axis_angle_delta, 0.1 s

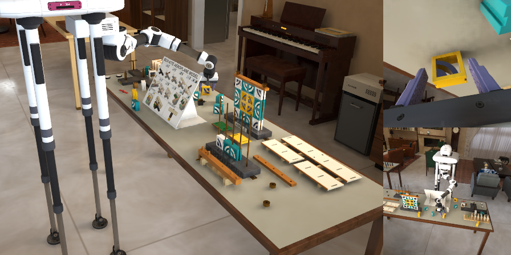R 853 107 46, 16 42 -89, -93 37 1, 68. Base. Camera -381 -1891 883, 45 79 -43, 87 -49 2

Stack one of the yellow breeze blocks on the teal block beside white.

position: 0.0 0.0 0.0
base: 0.0 0.0 0.0
